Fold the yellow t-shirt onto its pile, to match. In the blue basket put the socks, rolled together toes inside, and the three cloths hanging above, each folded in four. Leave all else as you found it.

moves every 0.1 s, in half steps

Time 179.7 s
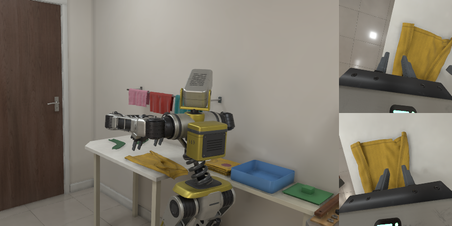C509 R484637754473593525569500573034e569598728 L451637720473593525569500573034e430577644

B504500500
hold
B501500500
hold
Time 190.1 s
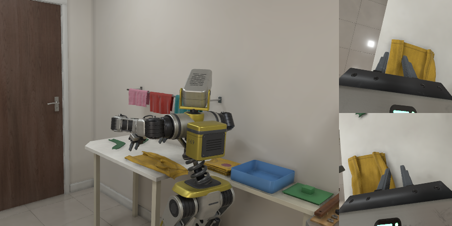C509 R491635766460582541571500570028e582601728 L443643738464587535570500572037e437582653

L477542542513504511500e523522518
L480550533509502509500
L482552525
L489548515
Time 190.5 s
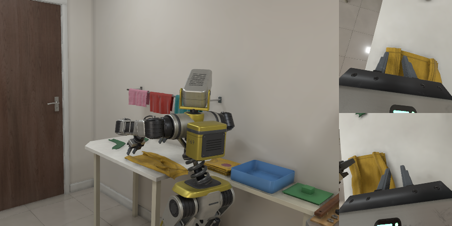C509 R491635766460582541571500570028e582601729 L439653745460582540571500570037e442588656

L491534509
L496518504
hold
hold
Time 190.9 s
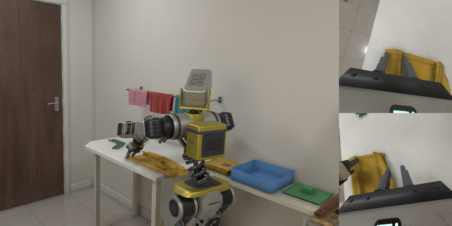C509 R491635766460582541571500570028e582601729 L438658746460582541571500570037e444591657

hold
L502502500500500500492
L504502502500500500490
L504502504500500500495
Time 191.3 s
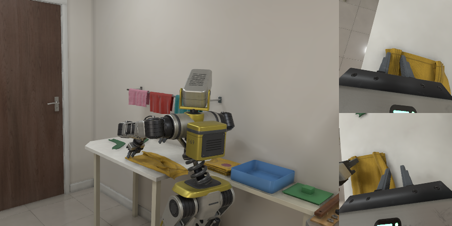C509 R491635766460582540571500570028e582601729 L438658747460582541571500570024e445591657

L504502504500500500490
L504500504
L504500504500500500494
L504500504
